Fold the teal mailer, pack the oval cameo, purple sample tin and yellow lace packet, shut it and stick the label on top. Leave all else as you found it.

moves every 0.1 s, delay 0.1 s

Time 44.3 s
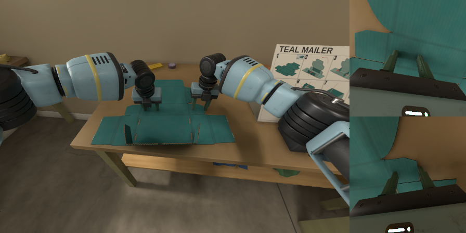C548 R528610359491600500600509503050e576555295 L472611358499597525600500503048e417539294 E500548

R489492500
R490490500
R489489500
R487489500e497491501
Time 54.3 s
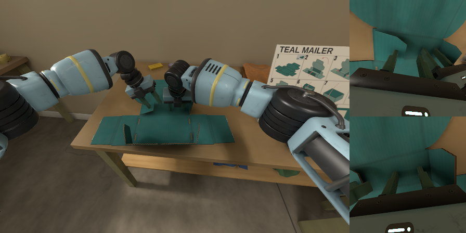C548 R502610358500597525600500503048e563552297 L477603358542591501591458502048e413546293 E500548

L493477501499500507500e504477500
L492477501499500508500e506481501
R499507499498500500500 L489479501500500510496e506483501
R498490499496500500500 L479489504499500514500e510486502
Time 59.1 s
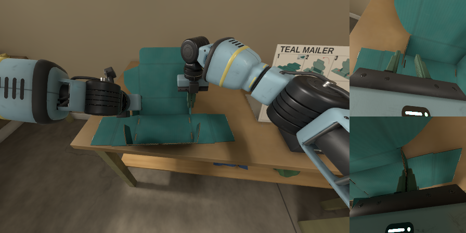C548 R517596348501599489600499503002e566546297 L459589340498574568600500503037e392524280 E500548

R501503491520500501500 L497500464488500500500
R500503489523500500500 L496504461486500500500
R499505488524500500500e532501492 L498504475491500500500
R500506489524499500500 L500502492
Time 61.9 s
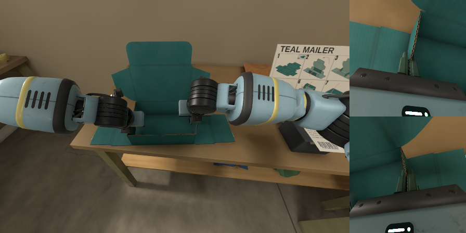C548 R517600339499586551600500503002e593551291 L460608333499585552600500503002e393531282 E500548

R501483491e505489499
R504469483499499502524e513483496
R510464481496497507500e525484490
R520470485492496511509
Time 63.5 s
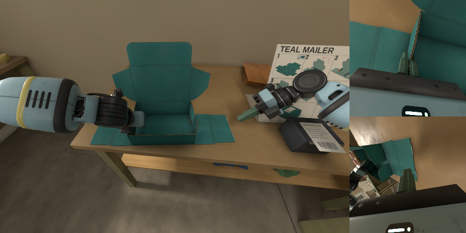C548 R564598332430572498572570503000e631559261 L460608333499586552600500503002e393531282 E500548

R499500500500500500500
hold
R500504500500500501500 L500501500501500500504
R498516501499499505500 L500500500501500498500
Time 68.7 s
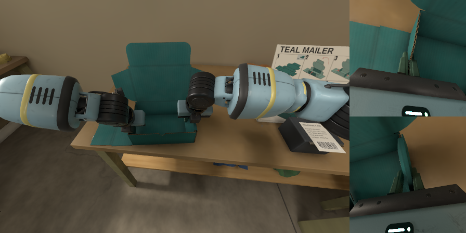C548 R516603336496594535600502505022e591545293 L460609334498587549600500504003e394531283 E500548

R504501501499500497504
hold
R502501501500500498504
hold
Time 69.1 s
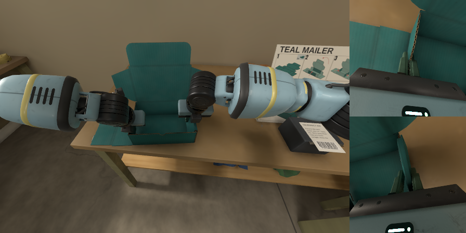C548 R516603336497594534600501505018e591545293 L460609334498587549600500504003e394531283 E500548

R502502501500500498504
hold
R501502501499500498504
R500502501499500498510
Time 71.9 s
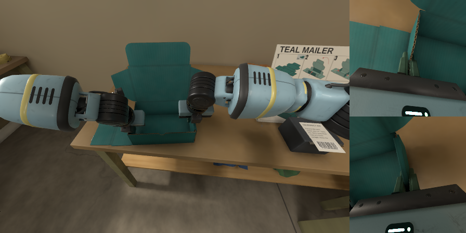C548 R517603336498594534600500505009e591545293 L460609334498587549600500504003e394531283 E500548

L501506500499501500508
R499500501
R499503501
R499508500 L500505500500500500508
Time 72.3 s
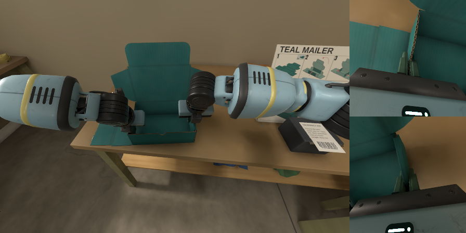C548 R517603336499594534600500505009e591545293 L460609334498587549600500504003e394531283 E500548

R499512500
R499518500
R499522500
R499525500499500500508
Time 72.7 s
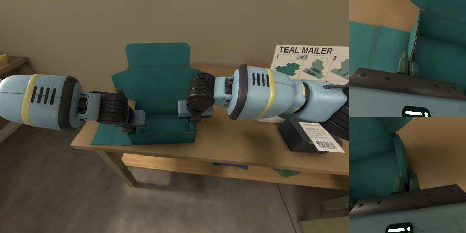C548 R517604336499594535600500505010e591546293 L460609334498587549600500504003e394531284 E500548

R499527500 L501505500500501500527
R499524500
R500516500
R500513500
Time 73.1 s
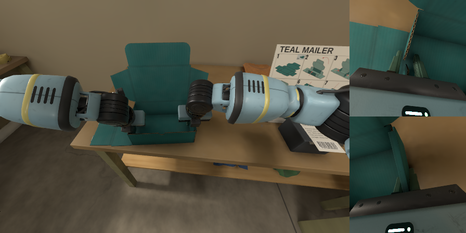C548 R517609336498594534600500505010e590548293 L460609334498588548600500503030e394531283 E500548

R500513500500500500510 L499499497
R500513500500500500508 L499489491
R500513500 L499479488
L499475488500500499500
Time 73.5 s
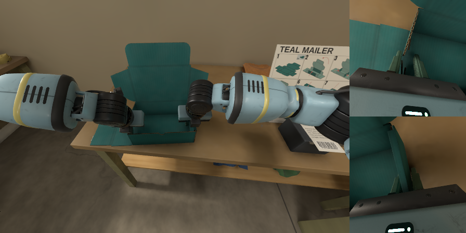C548 R517609336498594533600500506018e590549293 L460606331499587548600500503030e393530283 E500548

R501510501 L497476491498501497500e487487488
R501501501e500496500 L493479493496502495500e483488484
R501495501501501499497 L489480496494503493497
L485480499492504490496
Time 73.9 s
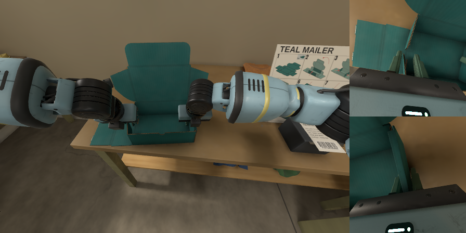C548 R517608336499594533600500505015e590547292 L457594326506590544600493501029e385524274 E500548

R499498500501500500497 L483482499491505489500
L483482500491505488497
R500500500500500500497 L484485501491505488500
L485490501492505487497
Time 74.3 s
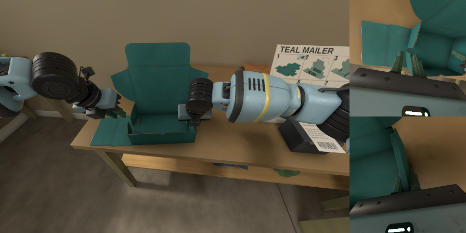C548 R517608336499594534600500505009e590547293 L451587327523592532597477496023e377525267 E500548

R506500500500500500500 L486497501492504487500
R517500500 L488505501491503487497
R526500501 L491513501492503486500
R529500501 L492517502492502486497
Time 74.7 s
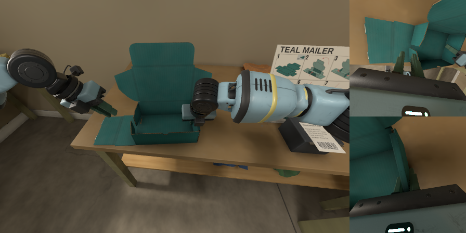C548 R523608336498594534600500505009e596547290 L445588327545587518589455495017e369533259 E500548

R529499501 L491519502492502486500
R529499501e523496489 L491520502492502486497e499515498
R528500501e523494488 L491520502492502486500
R528500501 L492519502492502486497
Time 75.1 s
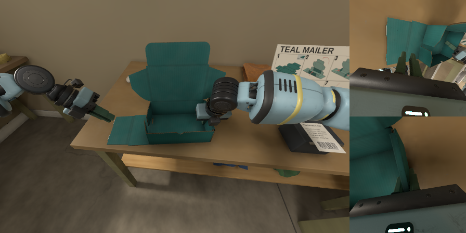C548 R534608336498594534600500505009e604546287 L441595328561579508579439499011e368538258 E500548

R523499501 L494515502494502489500
R512499500 L497508501497501495497
hold
hold
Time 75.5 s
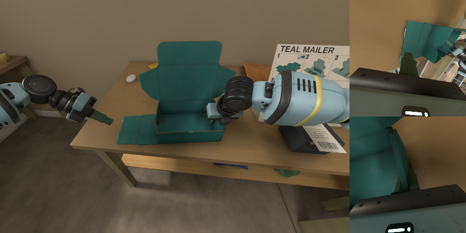C548 R542607336499594534600500505009e611545283 L439600328571571501571429502000e369544259 E500548

hold
R500500500500500503497 L500514499501498495500
R501500500500500505500 L500526498502497491500
R501500500500500506500 L500521499501498493500
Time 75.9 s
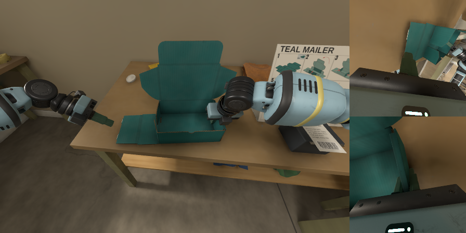C548 R542607336496594534600502505009e611546282 L439604328574567503567426503000e368546259 E500548

R501499500500500507500
R501500500500500507500
R501500500500500506500 L501499499
R500499501500500504500 L508500500
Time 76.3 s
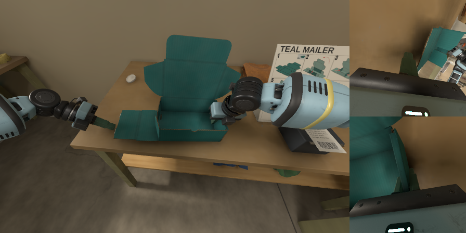C548 R542607336487593533599512505009e616547279 L439607328576564504564423503000e368549258 E500548

L516500500
L520500501
L519500501e506497509
R500500499500500499500 L512496500
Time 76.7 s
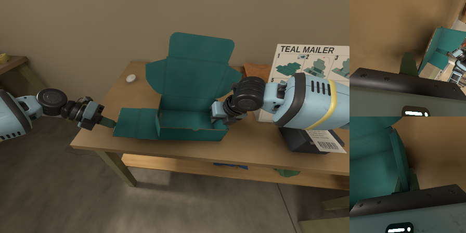C548 R542607337486593533599513505009e616548278 L447607328576564504564423503000e370549261 E500548

R499500499500500497500 L505492500
R498500500500500495500 L501491500
R499500500500500494500 L502491500
R499500500501500494500 L505489500
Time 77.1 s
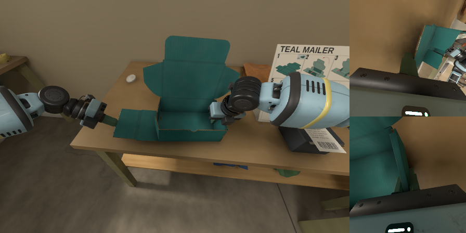C548 R542607336491594533600508505009e614547280 L448604328576564505564423503000e370548261 E500548

R500500500501500495500 L508486500
R499500500500500496500 L516476500
L523467500500500500520
R500502500500500499500 L525466500500500503500e509479512
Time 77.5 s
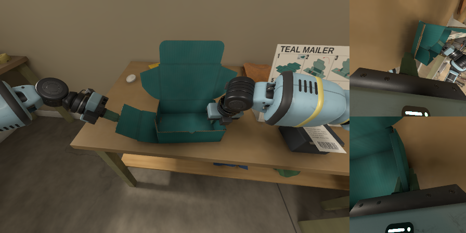C548 R542607337498594534600501505009e612546282 L453596328576564505564423503000e371545262 E500548

R500503499 L525471501500500506539
R500503499 L526478501500500506500
R500502500 L528484501500500504532
L532491501500500503500
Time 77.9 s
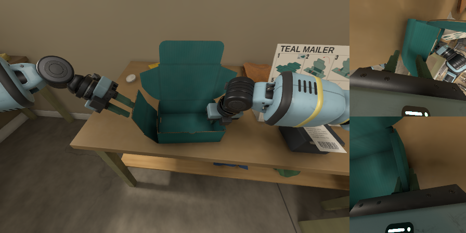C548 R542607336497594534600501505009e611546282 L466583329571570504570429503057e377535269 E500548

L535496502500500503500e521488520
L534503503501500502500e522493518
L532509504504500501496e520495517
L528518506507500504500
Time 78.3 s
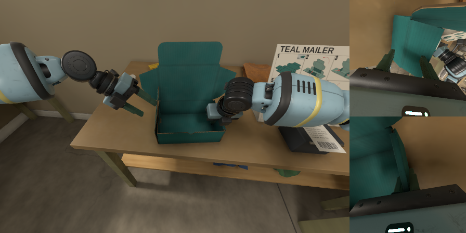C548 R542608337498594534600500505009e611547282 L479584330569572505572431503064e384532275 E500548

L524521507511499509494
L516520506512497517494
L508514504512496523494
L503510502511494525495e540459509
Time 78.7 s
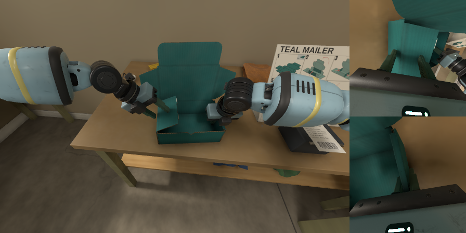C548 R542608337498594534600500505009e611546283 L488592333550584521586450494052e398521283 E500548

L501510500510493526494e540474510
L500510500509492526500e540488512
L500511500509491525494e542493512
L498515499508492521500e539497510
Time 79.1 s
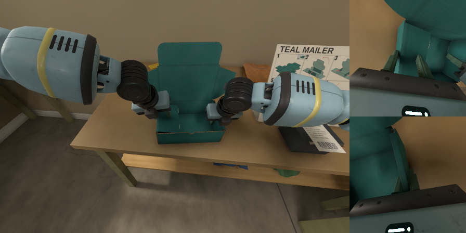C548 R542608337498594534600500505009e611546283 L488595333518592535598482499041e411514286 E500548

L498519499505494515494e532501508
L497520503500496508500
L498517507496499502494
L497515509494500499495
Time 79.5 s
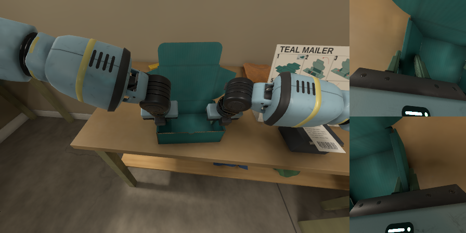C548 R542608337498594534600500505009e611546283 L487601333497591541600501506030e424513290 E500548

L499513510494500499494
L498509506496500500495
L498503502498500500493
L497502501
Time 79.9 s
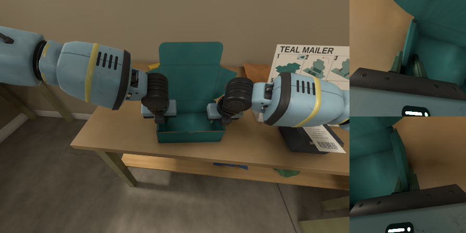C548 R542608337499594534600500504009e611546283 L487605336499593536600500505026e424518291 E500548

L496502501499499500494
L495501500499499501504
hold
L496500500499500502504
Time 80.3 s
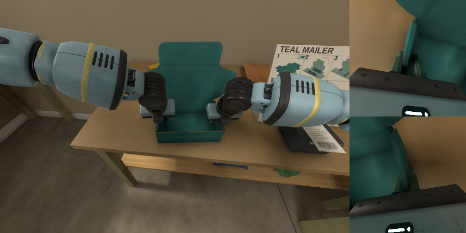C548 R542608337499594534600500504009e611546283 L486604336500594535600498505023e422518291 E500548

L495500500
L496501500499499503504
hold
L497501501499499503504
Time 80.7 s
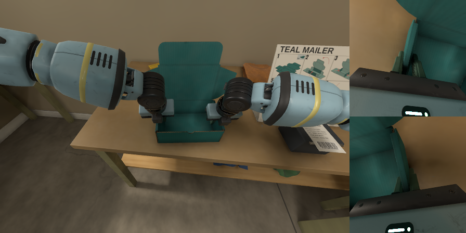C548 R542608337498594534600500504009e611546283 L485604336500594535600498505021e422518291 E500548

hold
L497501501500500502500
L498501501500500502504
hold
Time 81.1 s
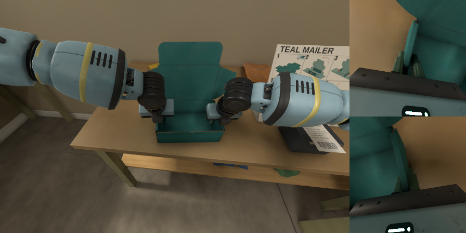C548 R542608337498594534600500504009e611546283 L485604336500594535600498505019e422518291 E500548

L498501500500499502504
L498501500500499502510
L501502501
L504502501499500502520
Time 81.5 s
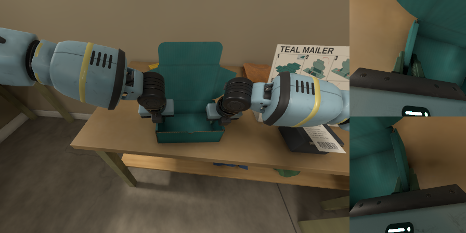C548 R542608337499594534600500504009e611546283 L485604336499594535600499505026e422517291 E500548

L506502500
L507502500500500500496
L505496495504500500500
L501487487508500500500
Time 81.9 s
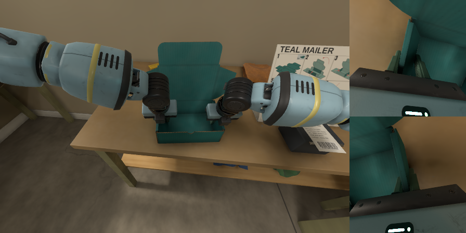C548 R542608337498594534600500505009e611546283 L487605336498594535600500505035e424518292 E500548

Le493495497
L500500501500500500494
L499509508495500500500
L500510510494500500494
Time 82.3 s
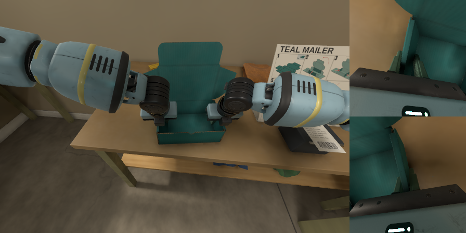C548 R542608337498594534600500505009e611546282 L487603334498592539600500506029e423517291 E500548

L499508507496500500500
L500504504498500500494
L498501502
L498501501500500500494
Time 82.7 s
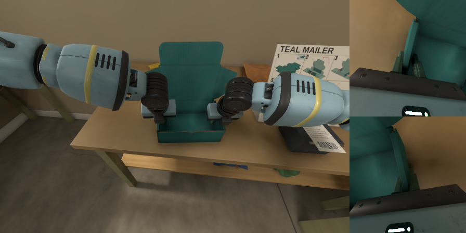C548 R542608337499594534600500504009e611546283 L486605336499594535600499505021e422520292 E500548

L497500500
L497500500500500501494
L497500501
L497499501500500502494
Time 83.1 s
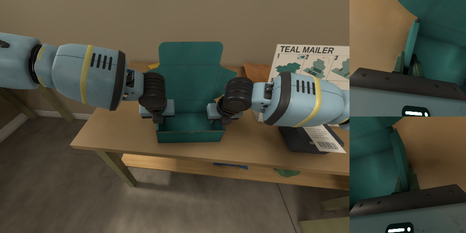C548 R542608337499594534600500504009e611546283 L485604336500594535600498505017e421520291 E500548

hold
L499500501500499501495
hold
L499500501500500501495
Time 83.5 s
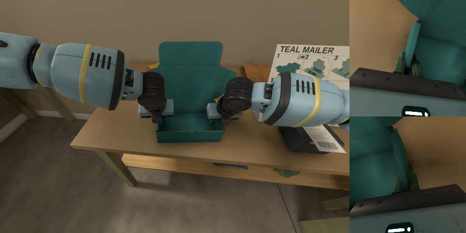C548 R542608337498594534600500504009e611546283 L485604336499594535600499505013e420520291 E500548

hold
L501500500500499501497
hold
L501500501499499500497
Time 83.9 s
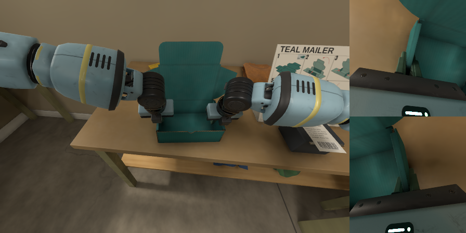C548 R542608337498594534600500504009e611546283 L485604336499594535600500505010e420519291 E500548

hold
L501500501500499500500
hold
hold
R499502499500499500521
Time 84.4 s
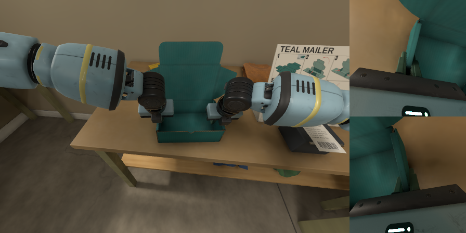C548 R542608337498594534600500504009e611546283 L484604336498594535600500504009e421519291 E500548

hold
hold
hold
hold
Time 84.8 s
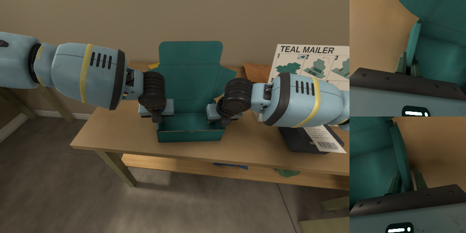C548 R542608336498594534600500505030e611547283 L485604336498594535600500505009e421519291 E500548

L500504499
L500510499
R500489498 L500514500
R501475495499499500500e503485498 L500520500
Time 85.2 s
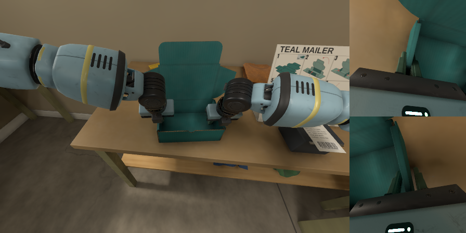C548 R542608336498594534600500505030e611547283 L485605336498594535600500505009e421520292 E500548

R501466493498499500500 L500523500
R501466493498499500500 L500525499499500500508
R501466493498499500500 L500526499
R501465493498499500500 L499521501
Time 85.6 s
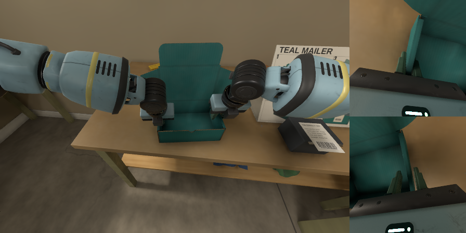C548 R542594333498595532600500506030e613540282 L485610336498594535600500505010e422522292 E500548

R500474494 L499513501
L499512501500500500510
L499512501500500500508
hold
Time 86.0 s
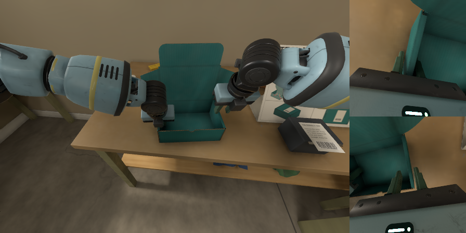C548 R542585331497595531600500507030e613536281 L485611336499594533600499505019e422524293 E500548

L498512502
hold
L498506502
L498497501502500501506
L498478496502500501500
L499458489500500501508e493471490
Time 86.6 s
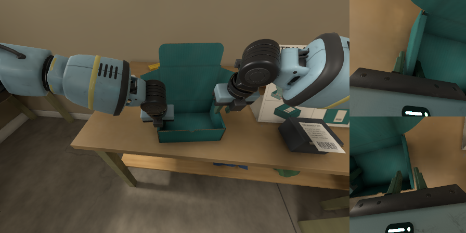C548 R542585331498595531600500507030e613536280 L485609335499594533600500505024e420522292 E500548

Re499494500 L501448483498500500500
L501448482
L500464488499500500500
L499486495
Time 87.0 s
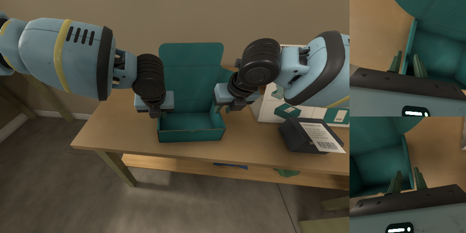C548 R542585331498595531600500507030e613534280 L485590330499595532600500505030e418511288 E500548

hold
R500500500
hold
hold
R513494484498501499500 L480497497498500500522
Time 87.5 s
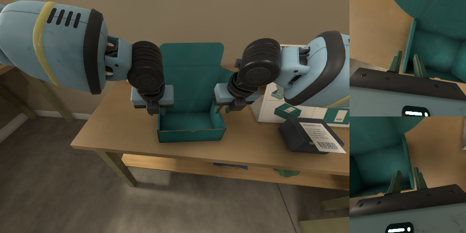C548 R542585331498595531600500507030e613534280 L485586328499595532600500505030e417509286 E500548

R526489469497502499500 L459494493496500500540
R530487462497502500500 L450493491496499500540e452508483
R530487461496502500500 L451494492496499500539e455511482
R531487462496502500500 L451497497497498500500e459510480
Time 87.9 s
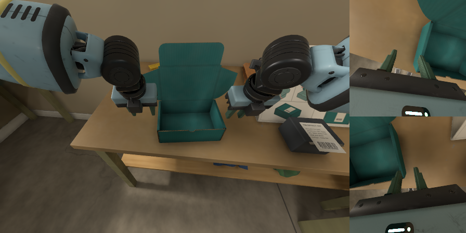C548 R551581320499596528600500505030e622533273 L471584326499596528600500505062e403511282 E500548

R531487463496503500500 L450498501498496500500e464506478
R531487462496503500500 L449501505498493500500e467513480
R529488464496502500500 L449502510499491500500e469520482
R518493478 L448504514499490500500e474518483
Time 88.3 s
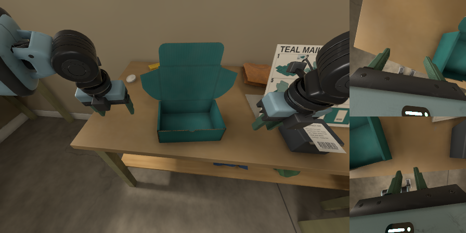C548 R565575304500597523600500501030e634532258 L449583326498597524599500511086e386515272 E500548

R506497492 L448505515500490501500e479511483
R500500499499500499500 L448505515500490501500e482510484
L448505515500489500500e485510486
L449505515500489500500e487509487
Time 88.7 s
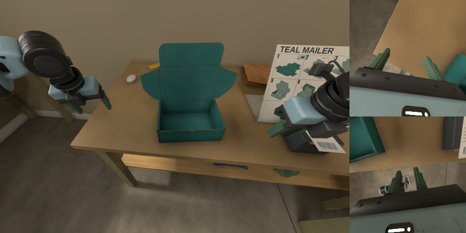C548 R569574298500598521600500500030e637532252 L426585332494597523597500526086e376522265 E500548

L449505514500490500500e490506489
L448504514500490501500
L449504515501489501500
L449505515501489500500
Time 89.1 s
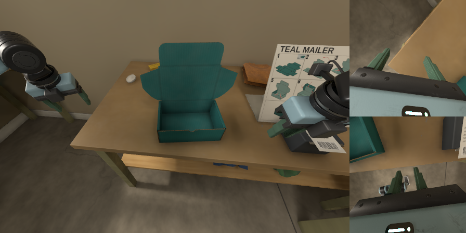C548 R569573298500598521600500500030e637532252 L400587338489597521590500543086e370526259 E500548

L449505514500490500500e497505497
L449504514500490500500e501502503
L453504514500490500500
L471503508
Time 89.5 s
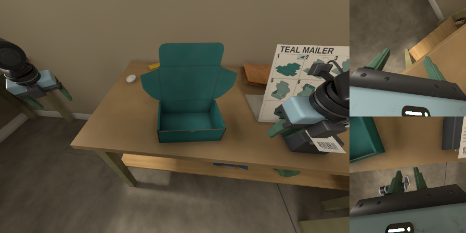C548 R569574298500598521600500500030e637532253 L378589345487597519582500557086e370528259 E500548

L490501503501498501500
hold
hold
R500500500
